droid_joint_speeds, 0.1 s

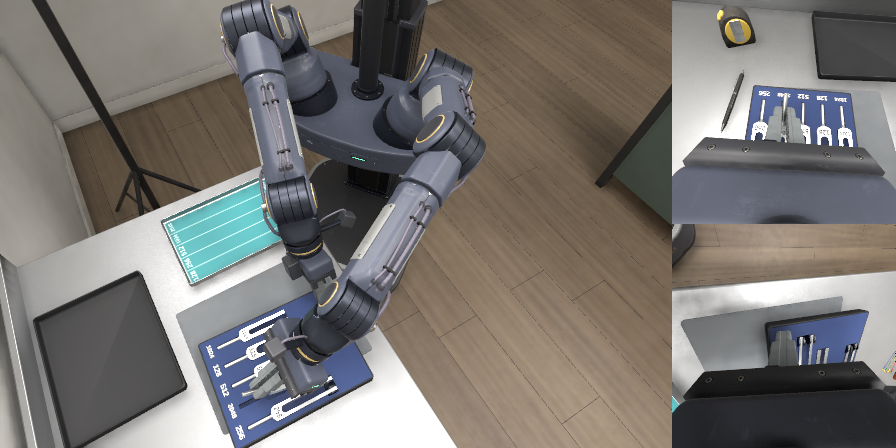R joints -33 63 -3 60 -8 48 69, 588 146 838, 20 30 -93, 53 76 36, 0. L joints 6 65 17 39 -5 43 -46, 793 135 876, 55 -45 -71, -63 -78 0, 6. Torso joints 416. Camera 909 318 1645, -50 -22 -84, -41 91 1

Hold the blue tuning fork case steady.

[0.00, 0.00, 0.00, 0.00, 0.00, 0.00, 0.00, 0.99, 0.01, 0.08, 0.01, -0.04, 0.00, -0.03, -0.03, 1.00, 0.000]
